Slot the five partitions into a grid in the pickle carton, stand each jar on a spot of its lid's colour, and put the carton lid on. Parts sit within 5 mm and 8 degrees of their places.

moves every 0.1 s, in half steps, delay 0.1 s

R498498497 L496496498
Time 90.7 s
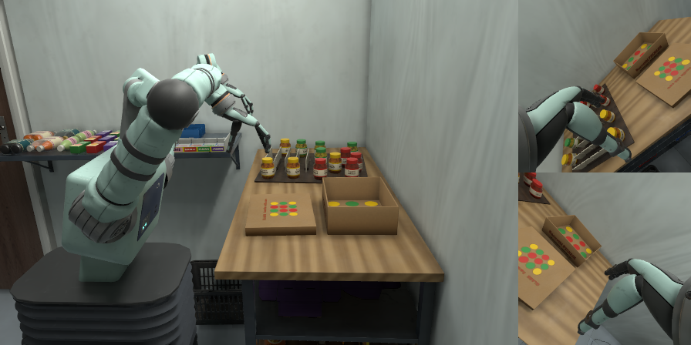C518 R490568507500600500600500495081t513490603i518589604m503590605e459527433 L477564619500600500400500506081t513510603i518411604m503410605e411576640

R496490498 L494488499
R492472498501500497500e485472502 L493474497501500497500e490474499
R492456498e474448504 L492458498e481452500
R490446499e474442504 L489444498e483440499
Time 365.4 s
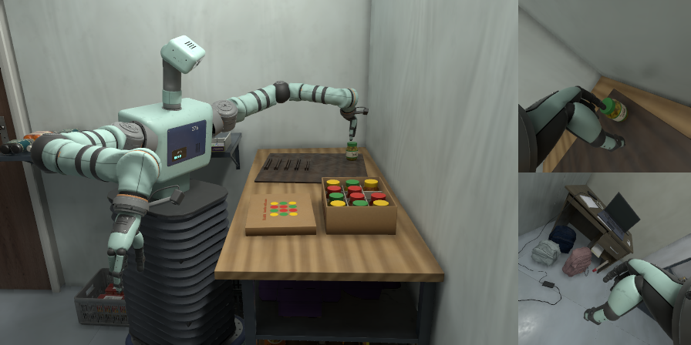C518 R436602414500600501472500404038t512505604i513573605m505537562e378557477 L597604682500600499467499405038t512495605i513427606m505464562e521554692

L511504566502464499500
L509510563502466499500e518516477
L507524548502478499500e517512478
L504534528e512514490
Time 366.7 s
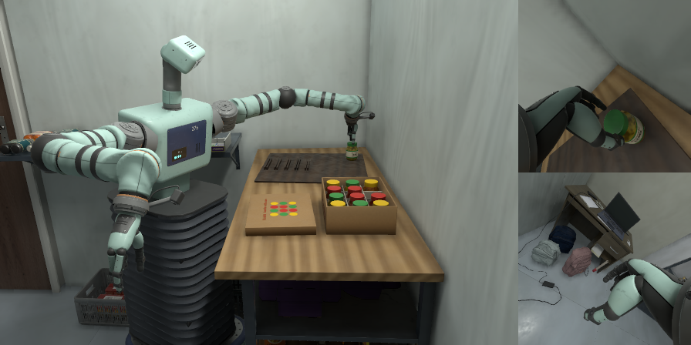C518 R436602414500600500472500404038t512505604i513573605m505537562e378557477 L601614698499600500494500400034t512493605i513429606m505464562e525560687

L496510500t500497500
Lt500497500i500504500
Lt500496500i500505500
L498496501t500496500i500505500
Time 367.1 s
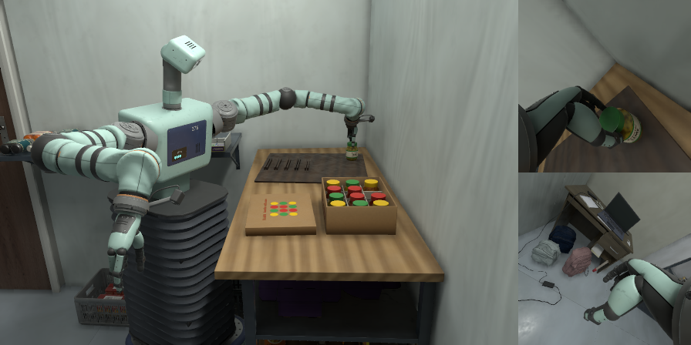C518 R436602414500600500472500404038t512505604i513573605m505537562e378557477 L600616698499600500494500400029t513490605i513433606m505464562e525561687

Lt500496500i500501500
Lt500500499i500502500
Lt501493499i501509498m500500499
Lt501486498i501517497m500500497
Lt502481497i502520495
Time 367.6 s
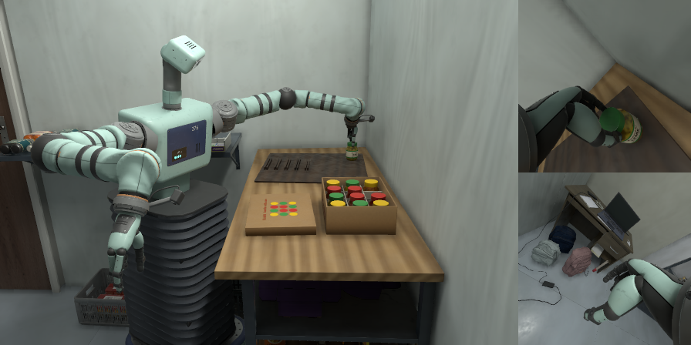C518 R436602414500600500472500404038t512505604i513573605m505537562e378557477 L601616698499600500494500400026t513488604i513436605m505464562e525561687

Lm500500497
L497482499t502479496i503520495m500500497
L498454501t501479496
L498428501m500500497
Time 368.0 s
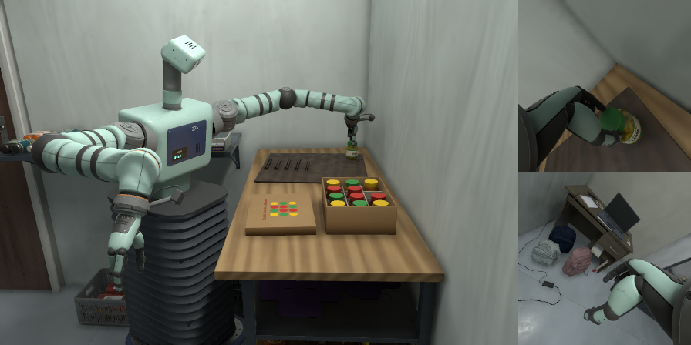C518 R436602414500600500472500404038t512505604i513573605m505537562e378557477 L601614698499600500494500400025t513487605i513437605m505463558e525561687

L496408500
L494404490500502500500
L493412474500508500500m500500498
L492436453502518499500
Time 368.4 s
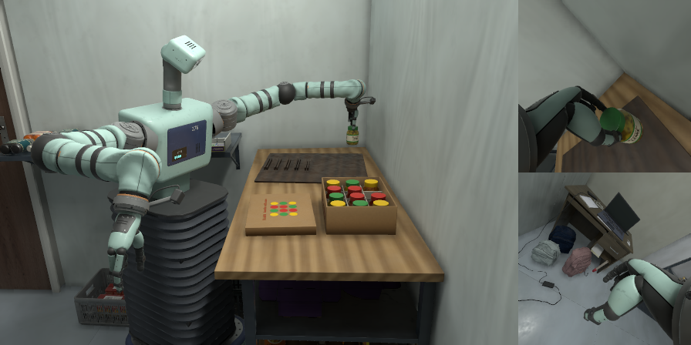C518 R436602414500600500472500404038t512505604i513573605m505537562e378557477 L600595697500600499493499400025t512487605i513437605m505463556e524555687

L491468437502528499500
L492490427500534500500m500499498
L490496425498536501500
L489498424498538501500
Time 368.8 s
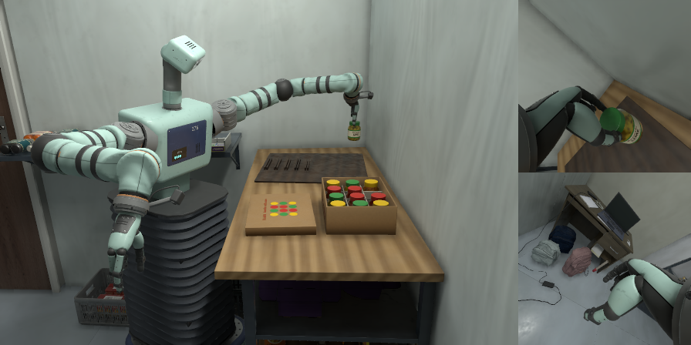C518 R436602414500600500472500404038t512505604i513573605m505537562e378557477 L599589682500600500471500404025t512487605i513437605m505463553e523552688

L488498425500538500500
L488498425500536500500
L489498424497536499500
L490498425497536499500
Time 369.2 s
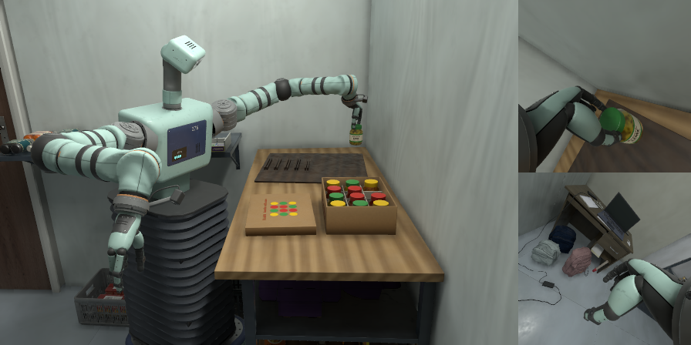C518 R436602414500600500472500404038t512505604i513573605m505537562e378557477 L597590665500600501445501416025t512487605i513437605m505462553e522551689

L490498425498536501500
L490498425498538501500
L490498425498538501500t503479496
L490496425500536500500
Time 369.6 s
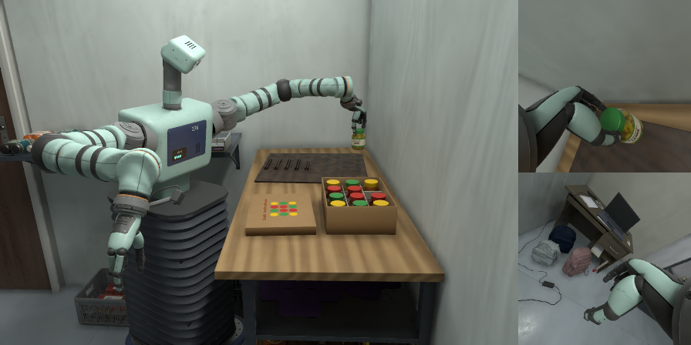C518 R436602414500600500472500404038t512505604i513573605m505537562e378557477 L596590648500600500423500436025t512487605i513437605m505462553e524552687

L489496427499536498500
L489498427499536498500
L490498425498536501500
L490496425498536501500e517504468
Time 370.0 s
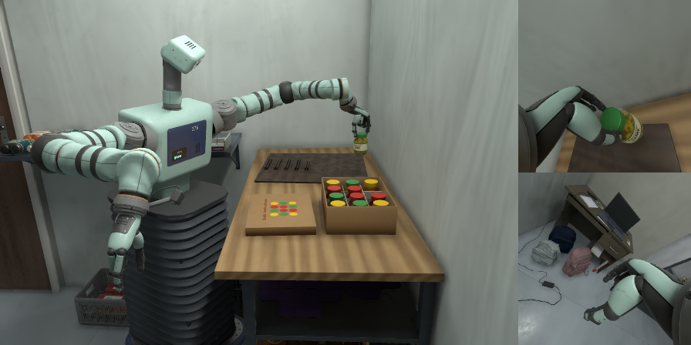C518 R436602414500600500472500404038t512505604i513573605m505537562e378557477 L594591631500600500409500459025t514487605i513437605m505462553e527554683

L489496427500538500500
L489496427499538498500
L489498427497536499500
L490498425498536501500
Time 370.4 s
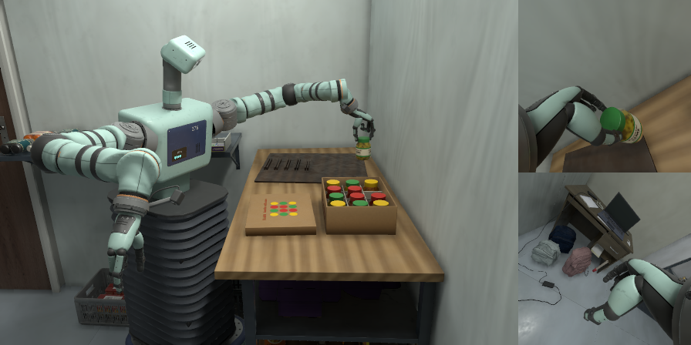C518 R436602414500600501472500404038t512505604i513573605m505537562e378557477 L592591614500600500401500487025t514487605i513437605m505462553e530555677

L490498425500536500500
L490498428499536498500
L490496428497536499500
L489496427497538499500
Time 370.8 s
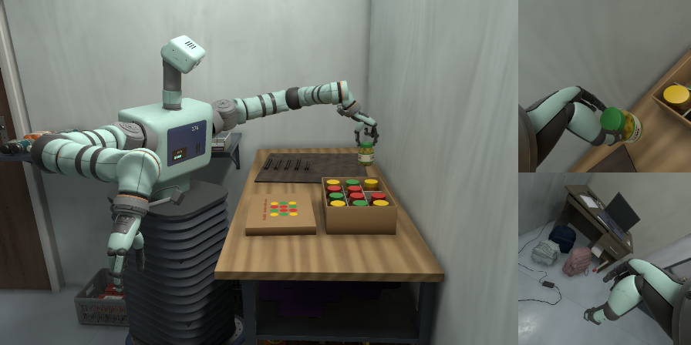C518 R436602414500600501472500404038t512505604i513573605m505537562e378557477 L591591597500600500401500515025t514487605i513437605m505462553e534558669

L490498425499538498500
L490498425500536500500
L489496427500536500500
L490496428499536498500
